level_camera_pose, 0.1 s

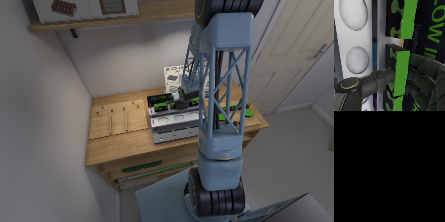R 77 759 684, -11 87 47, -19 -48 85, 19, tips 0 -1 166, 30 41 178, 0 41 178, -30 41 178. Base. Camera 1781, 0 77 64, 100 0 0
R519690421489587547481452585019t500500500i500500500m500500500r500500500 B500500500

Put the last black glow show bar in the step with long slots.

R519690420489587547481451585004t500506496i500495499m500495499r500495500
